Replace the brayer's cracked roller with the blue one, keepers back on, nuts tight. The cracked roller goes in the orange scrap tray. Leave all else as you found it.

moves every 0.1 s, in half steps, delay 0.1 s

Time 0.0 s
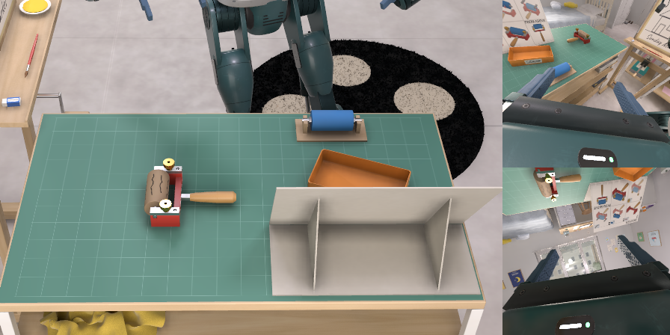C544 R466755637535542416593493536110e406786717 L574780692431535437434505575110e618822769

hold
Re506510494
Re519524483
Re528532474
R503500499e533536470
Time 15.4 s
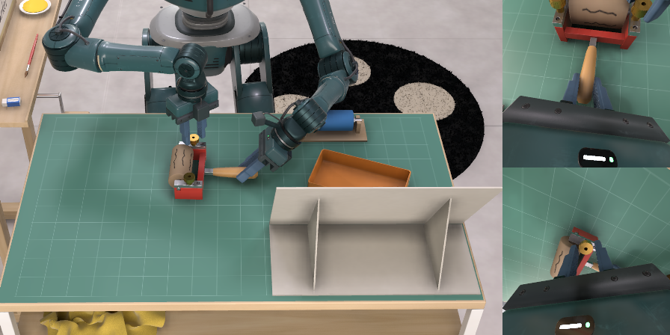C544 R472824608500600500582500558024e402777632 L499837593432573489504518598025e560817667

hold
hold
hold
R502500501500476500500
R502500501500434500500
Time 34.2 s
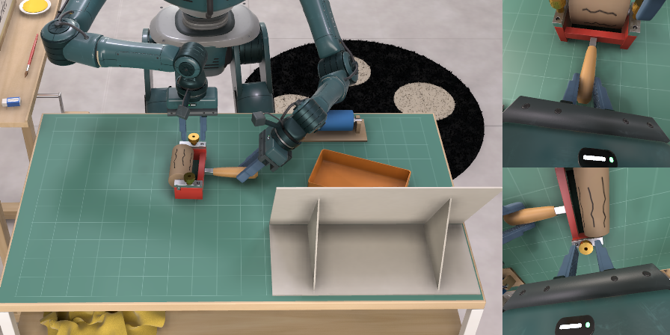C544 R472823609500600500402500518032e402773631 L499837593432573489504518598025e560817667

R500500500500614500500
R499500502498612499500
R500500500498612499500
R500500500500612500500
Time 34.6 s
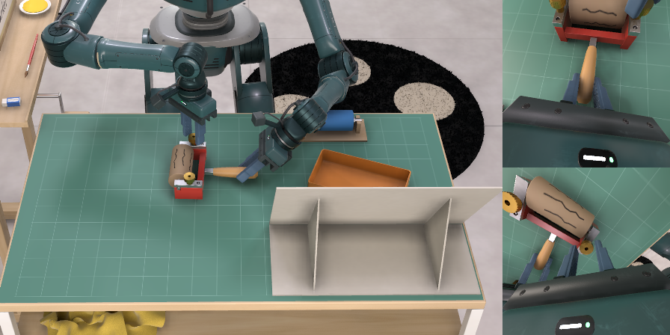C544 R473823609500600500447500585032e402775631 L499837593432573489504518598025e560817667

R500500500500612500500
R500500500498612499500
R500500500498612499500
R500500500500614500500
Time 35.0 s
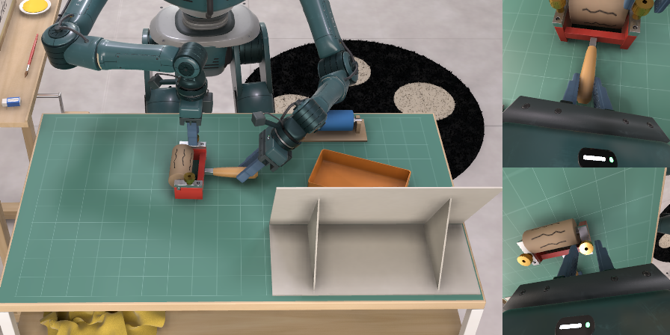C544 R472823609500600500516500599032e402776632 L499837593432573489504518598025e560817667

R503500499500612500500
R503502499498612499500
R500502500498612499500e497500501
R500500500501612498500
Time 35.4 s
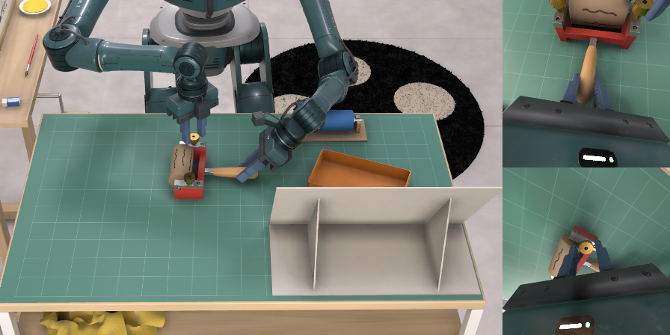C544 R473824609500600499589500545032e403777632 L499837593432573489504518598025e560817667

R500498500501612498500
R500500500500612500500
R500500500500612500500
R500500500500612500500
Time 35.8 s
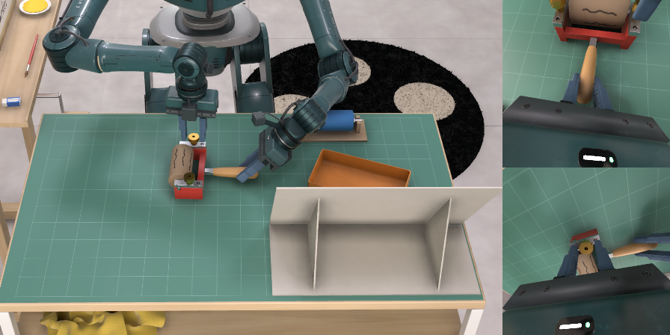C544 R472823608500600500594500465032e403779632 L499837593432573489504518598025e560817667

R500500500500614500500
R502500501500614500500
R502500501500612500500
R500500500500604500500
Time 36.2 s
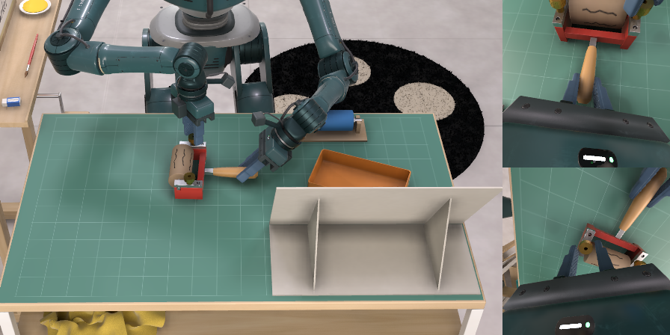C544 R473823609500600500537500407032e404781632 L499837593432573489504518598025e560817667

R500500500500566500500
R500500500
hold
R500500500500500500500
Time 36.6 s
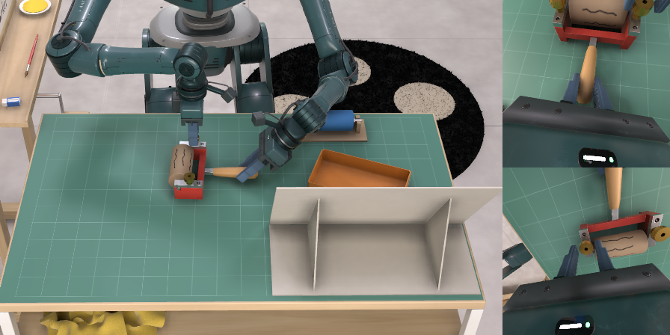C544 R473823609500600500498500400032e404782632 L499837593432573489504518598025e560817667

hold
R500500500500500500468
hold
hold
hold
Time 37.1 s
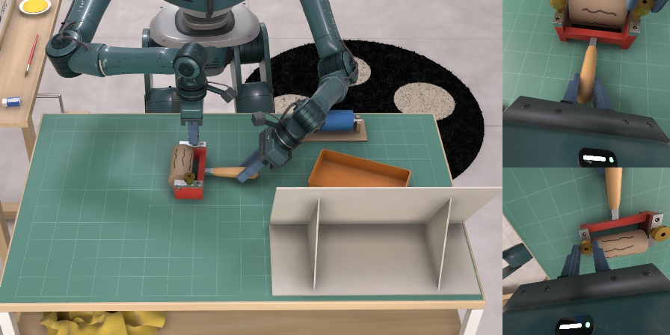C544 R473823609500600500498500400023e404782632 L499837593432573489504518598025e560817667

R500500500500492500500
R500500500499454502500
R500500500499412502500
R500500500500392500500
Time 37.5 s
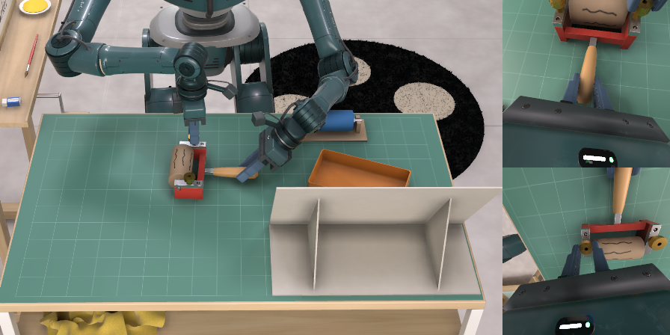C544 R473823609499600500530500405023e404781632 L499837593432573489504518598025e560817667

R500500500500388500500
R500500500500388500500
R501500498500388500500
R501500498499388502500
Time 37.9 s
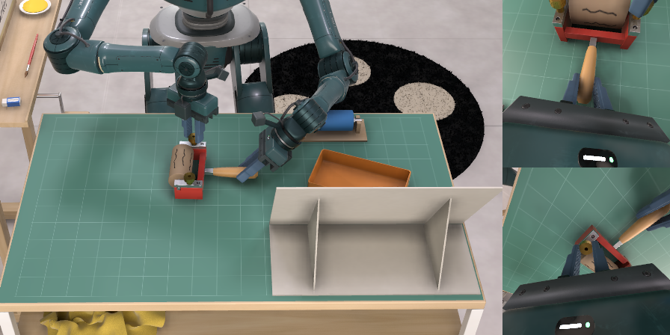C544 R473823609500600500591500458023e403779632 L499837593432573489504518598025e560817667

R501500498499388502500
R500500500500386500500
R500500500502388501500
R500500500501388503500
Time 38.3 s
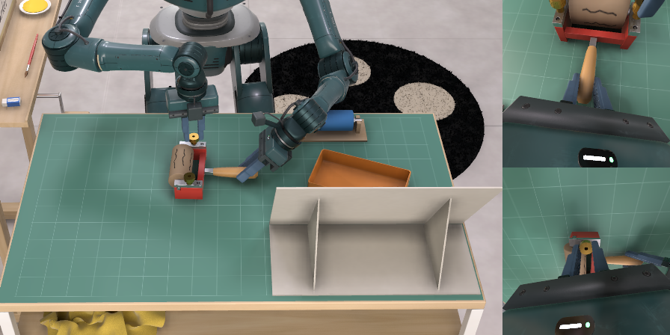C544 R473823609500600500592500538022e402777632 L499837593432573489504518598025e560817667

R500500500500388500500
R500500500500388500500
R500500500500388500500
R500500500499388502500
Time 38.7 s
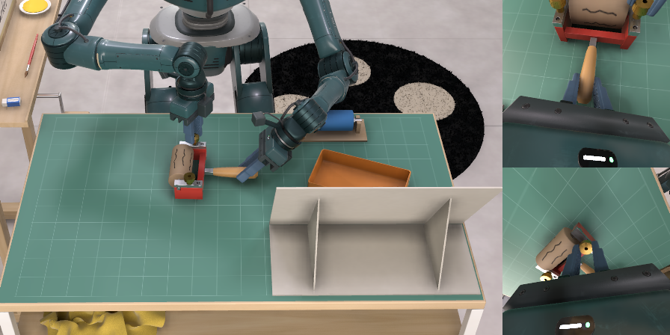C544 R473823609501600500534500594022e402775632 L499837593432573489504518598025e560817667

R500500500499386502500
R500500500502386501500
R500500500502388501500
R500500500500388500500
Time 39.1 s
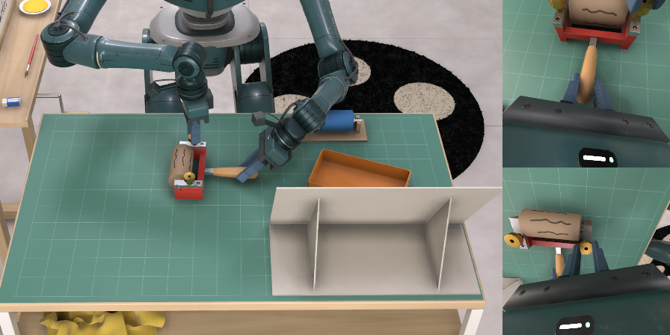C544 R473823609501600500453500588022e402774631 L499837593432573489504518598025e560817667

R500500500499388502500
R500500500501388503500
R500500500501388503500
R500500500502388501500
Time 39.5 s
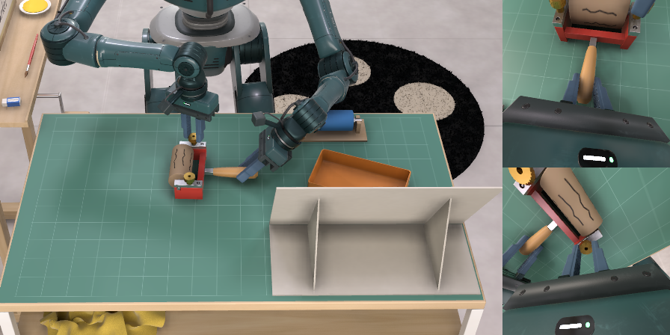C544 R473823609500600500406500535022e402773631 L499837593432573489504518598025e560817667

R500500500502386501500
R500500500499386502500
R501500498499388502500
R501500498499388502500
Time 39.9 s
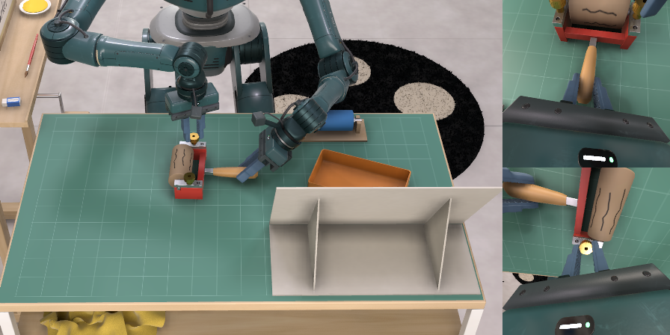C544 R472823609500600501416500445022e402772631 L499837593432573489504518598025e560817667

R501500498499396502500
R500500500499432502500
hold
R500500500500496500500
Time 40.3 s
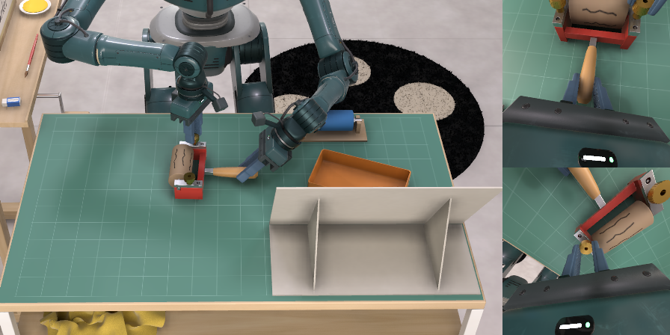C544 R472823609500600500453500412022e402771631 L499837593432573489504518598025e560817667

hold
hold
R501500498500500500511
hold
hold
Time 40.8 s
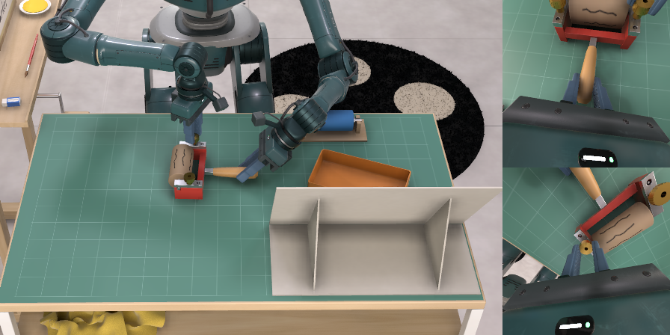C544 R472823609500600500453500412032e402771631 L499837593432573489504518598025e560817667

hold
R500500500500508500500
R499500502500546500500
R500500500500586500500
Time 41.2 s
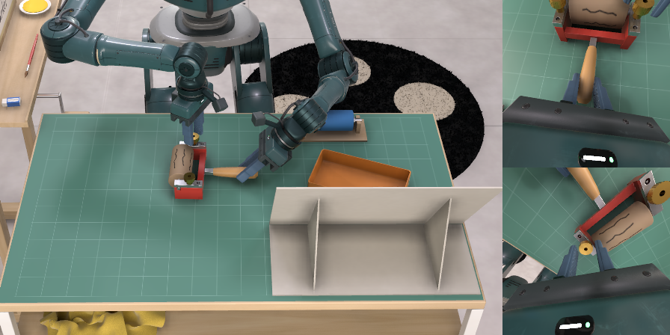C544 R472823609500600501441500419033e402771631 L499837593432573489504518598025e560817667

R500500500500606500500
R502502501500612500500
R502502501500612500500
R500502500498610499500
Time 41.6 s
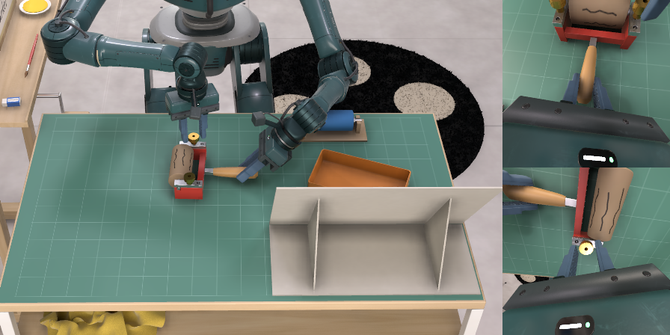C544 R473823609500600501403500476033e402772631 L499837593432573489504518598025e560817667

R500500500498612499500
R500500500500612500500
R500500500500610500500
R500502500498610499500
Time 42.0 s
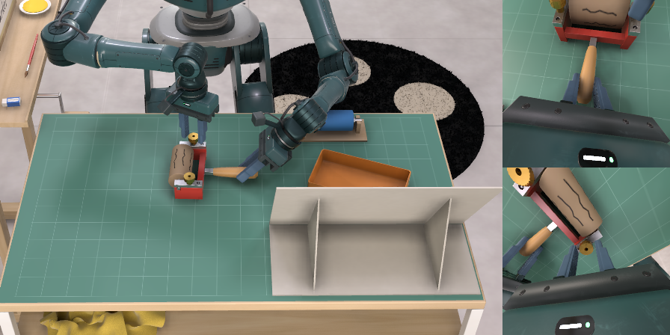C544 R472823609500600500422500563033e402774631 L499837593432573489504518598025e560817667

R500502500498612499500
R500500500501612498500
R500500500501612498500
R500500500500612500500
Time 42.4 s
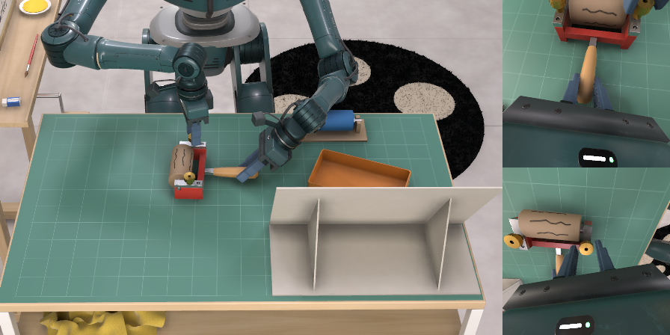C544 R472824609501600500493500600033e402775632 L499837593432573489504518598025e560817667

R500500500498610499500
R503500499498610499500
R500500500500612500500
R500500500500612500500
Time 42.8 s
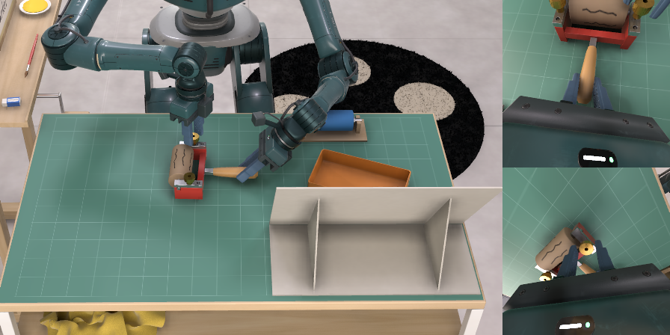C544 R472824609500600500568500573033e402777632 L499837593432573489504518598025e560817667

R500500500500612500500
R502500501500610500500
R502500501500610500500
R500500500498612499500
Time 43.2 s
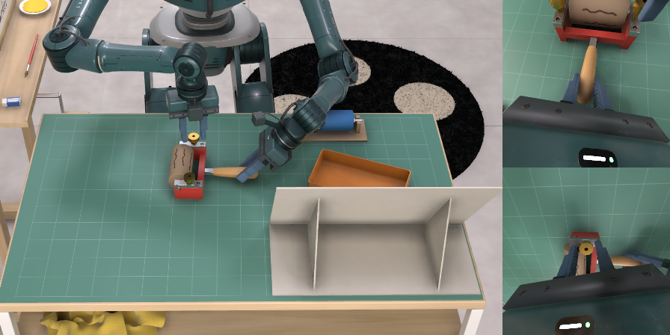C544 R473824609500600500600500500033e403778632 L499837593432573489504518598025e560817667

R500500500498612499500
R500500500500610500500
R500500500500610500500
R500500500500610500500
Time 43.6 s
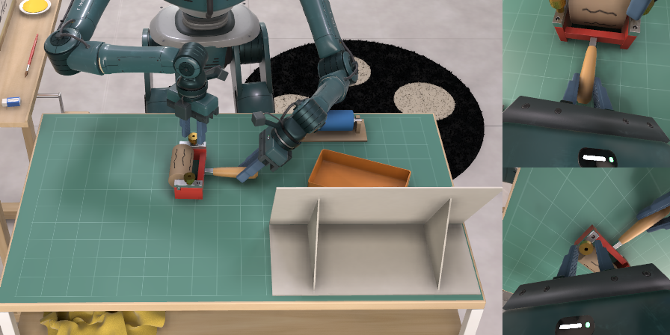C544 R472824609499600500568500427033e403780632 L499837593432573489504518598025e560817667

R500500500500612500500e502506501
R500500500500604500500
R500500500498566499500
R500500500500524500500
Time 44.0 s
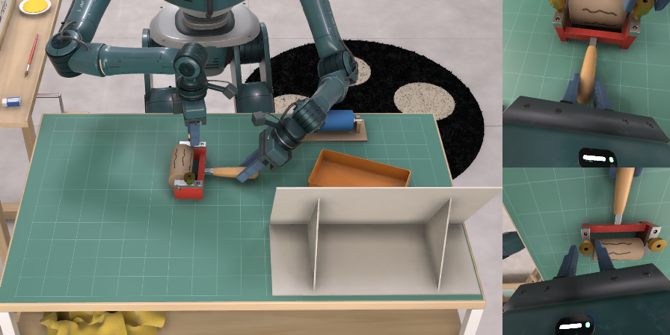C544 R472824609499600500509500400033e404782632 L499837593432573489504518598025e560817667

R500500500500504500500
hold
hold
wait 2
R500500500500500500467
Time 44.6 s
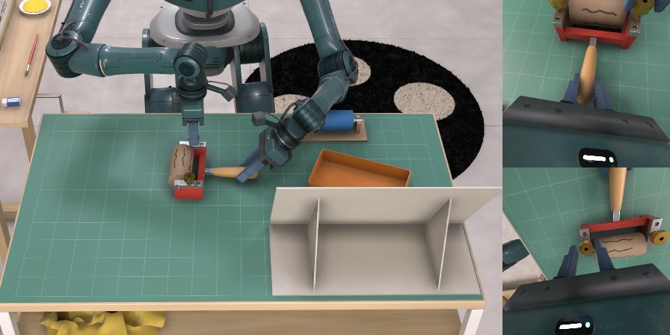C544 R472824609499600500504500400033e404782632 L499837593432573489504518598025e560817667

hold
hold
hold
R500500500500476500500
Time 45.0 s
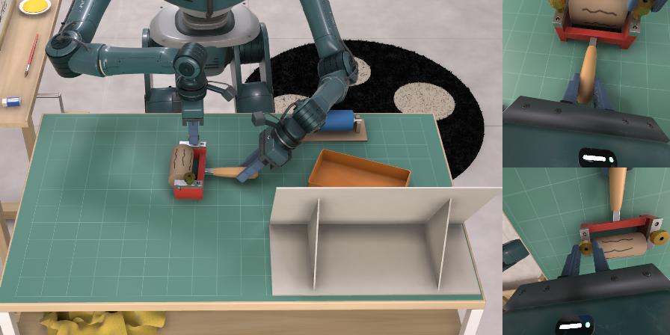C544 R472824609499600500504500400023e404782632 L499837593432573489504518598025e560817667

R501500498500432500500
R501500498502400501500
R500500500502390501500
R500500500500390500500
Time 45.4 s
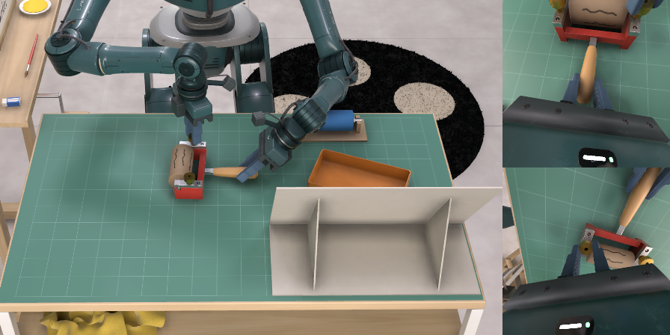C544 R472824609500600500562500422023e403780632 L499837593432573489504518598025e560817667

R500500500500388500500
R500500500500388500500
R500500500499388502500
R500500500499388502500
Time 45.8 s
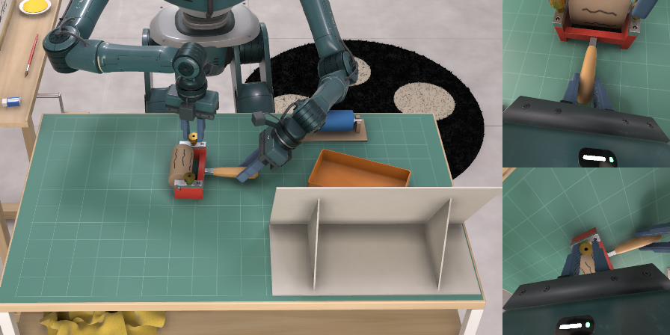C544 R472824609500600499600500493023e403778632 L499837593432573489504518598025e560817667

R500500500501390503500
R500500500501390503500
R500500500501388503500
R500500500500388500500
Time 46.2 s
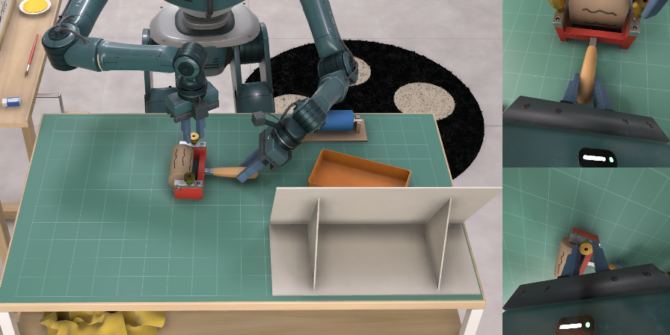C544 R473823609500600500573500568023e402776632 L499837593432573489504518598025e560817667

R500500500500388500500
R500500500499388502500
R500500500499388502500
R500500500499390502500
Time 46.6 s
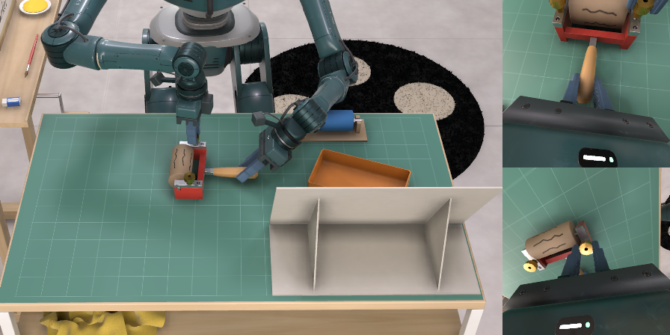C544 R473823609501600500500500600023e402775631 L499837593432573489504518598025e560817667

R500500500500390500500
R500500500502390501500
R500500500501388503500
R500500500499388502500
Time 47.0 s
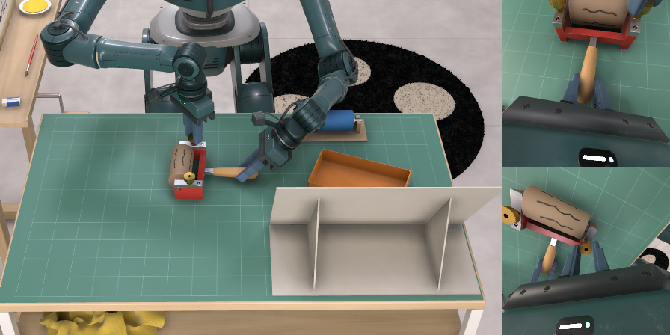C544 R473823609500600500427500568023e402773631 L499837593432573489504518598025e560817667

R500500500500390500500
R500500500502390501500
R501500498502388501500
R500500500500388500500
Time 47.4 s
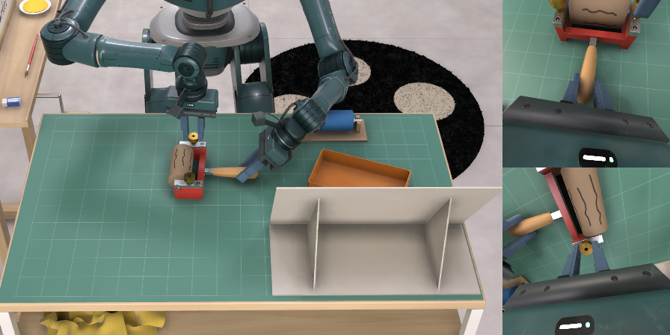C544 R472823609500600501400500504023e402773631 L499837593432573489504518598025e560817667

R500500500500388500500
R500500500499388502500
R500500500501390503500
R500498500500414500500
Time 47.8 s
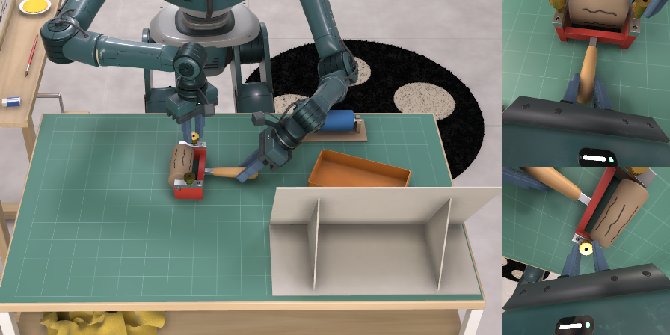C544 R472823609500600500437500422023e402771631 L499837593432573489504518598025e560817667

R500494500500456500500
R500490500
R500488500
R500484500
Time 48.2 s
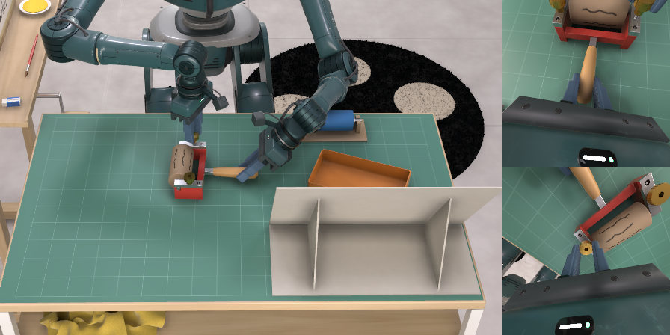C544 R472822609500600500453500412023e402770631 L499837593432573489504518598025e560817667

R500480500
R500480500
R500482500
R500486500
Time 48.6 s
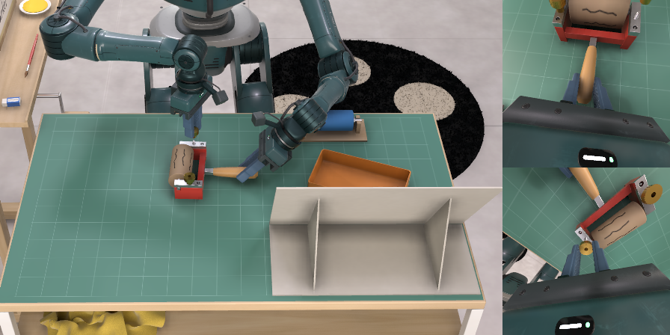C544 R472818609500600500453500412023e402768631 L499837593432573489504518598025e560817667

hold
hold
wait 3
R505498519500502500500
R510498540500506500500
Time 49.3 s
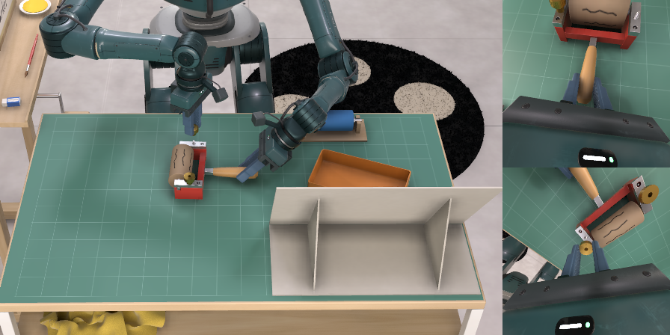C544 R472817609500600500453500412023e402768631 L499837593432573489504518598025e560817667

R512508557500510500500
R512526561500512500500
R508550543500512500500
R504566518500512500500
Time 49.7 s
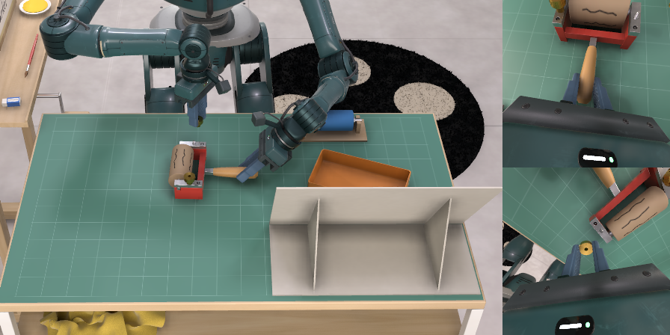C544 R475820621500600500446500416023e402771631 L499837593432573489504518598025e560817667

R503562504503510499500
R502548501501506498500
R500532500500504500500
R500522500
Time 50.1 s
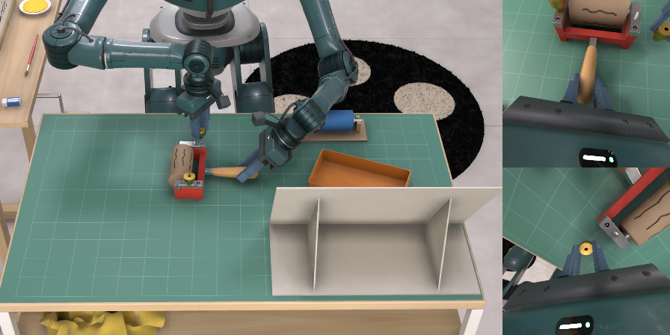C544 R476832622500600501441500419023e402776632 L499837593432573489504518598025e560817667

R501514498
R500510500
hold
R500502500500500500513
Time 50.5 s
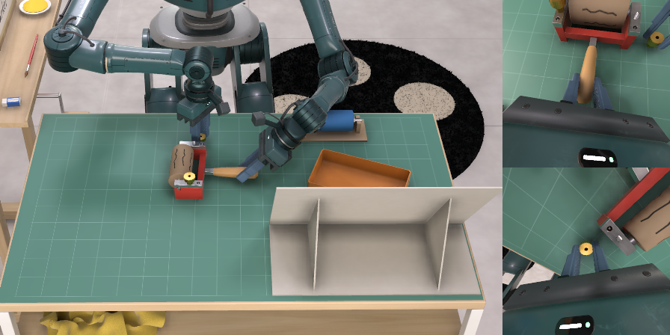C544 R475835622499600501441500420023e402778632 L499837593432573489504518598025e560817667

hold
hold
hold
hold
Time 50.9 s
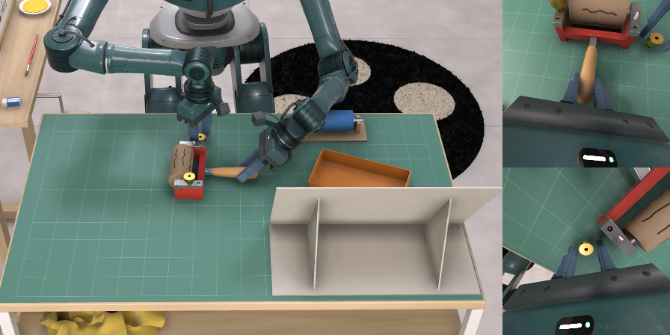C544 R475835622500600501440500420036e402778632 L499837593432573489504518598025e560817667

hold
R500480500500502500500
R500458500500506500500
R499436497500510500500
R496428491500512500538
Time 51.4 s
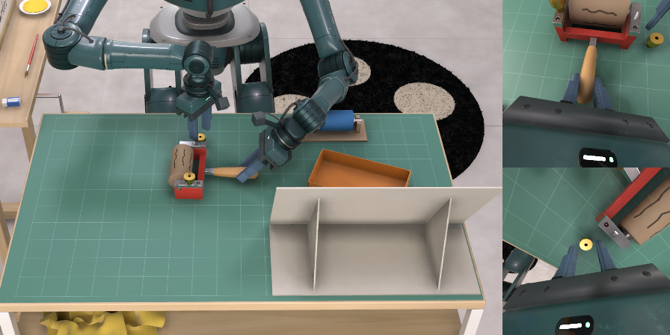C544 R475828621500600501437500422036e402774631 L499837593432573489504518598025e560817667

R491444467500514500500
R485470444500514500500
R486492442500512500500
R488502455500516500500
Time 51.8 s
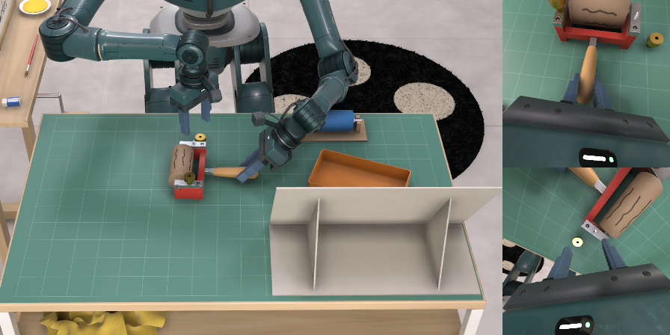C544 R473819613500600501431500428061e402770631 L499837593432573489504518598025e560817667

R495504477500550500500
R498502492500588500500
R500500500497608501500
R500500500497604501500
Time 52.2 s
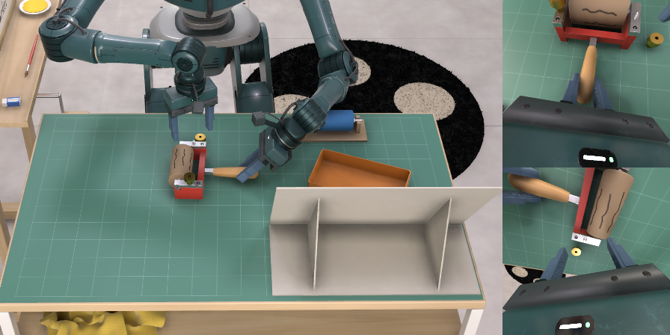C544 R472820609500600501403500476074e401771631 L499837593432573489504518598025e560817667

R502500501500566500500
hold
R500500500500504500500
hold
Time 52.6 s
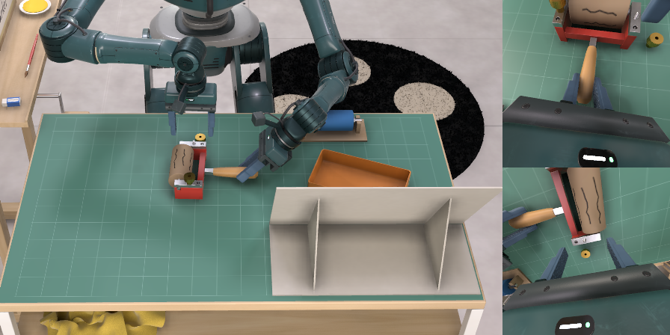C544 R472820609500600501400500505074e402771631 L499837593432573489504518598025e560817667

hold
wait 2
R501516498
R501532498498498499500
R501536498
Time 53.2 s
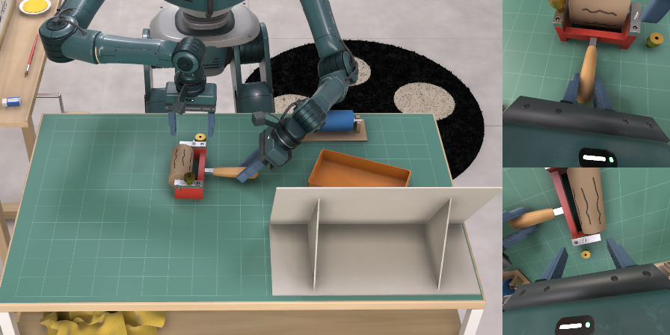C544 R472822609500600500400500505074e401772631 L499837593432573489504518598025e560817667

R501528498
R500524500
R500522500
R500514500
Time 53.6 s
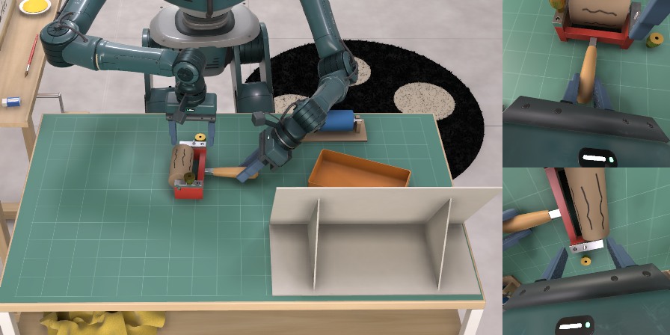C544 R472828609500600500400500505074e401775632 L499837593432573489504518598025e560817667

hold
hold
R500498500500500500460
R500498500500500500460
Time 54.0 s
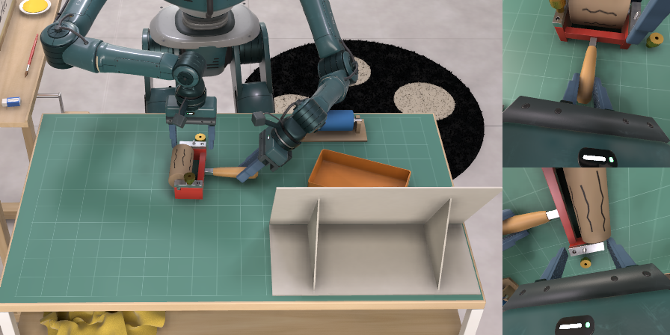C544 R472829609500600500400500505073e401775632 L499837593432573489504518598025e560817667

R500500500500500500460
R500500500500500500490
R500500500500500500490
R500498500500500500490
R500494500
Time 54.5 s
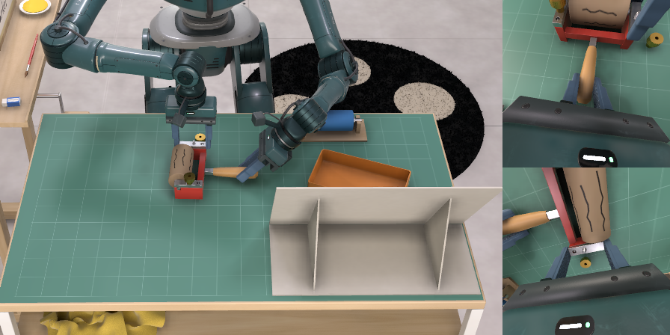C544 R472829609500600500400500505061e401775632 L499837593432573489504518598025e560817667

R500488500
R500484500
R502480501
R502478501
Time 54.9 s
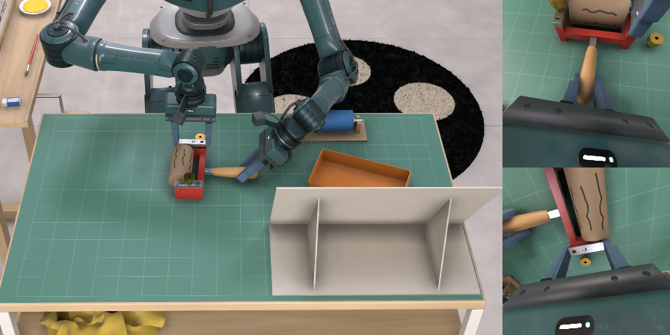C544 R472827609500600500400500505061e401774632 L499837593432573489504518598025e560817667

R500476500
R500476500
R500478500
R501482498
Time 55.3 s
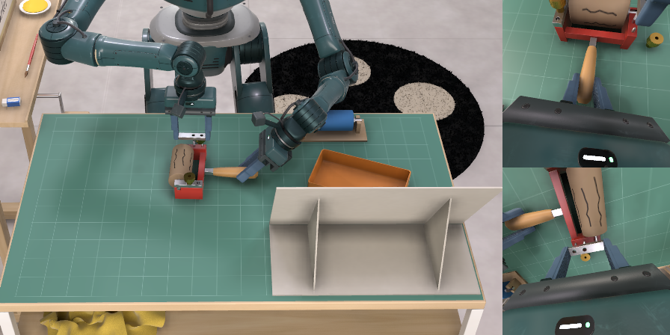C544 R472822609500600500400500505061e401772631 L499837593432573489504518598025e560817667

R501490498
hold
hold
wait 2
R508500518
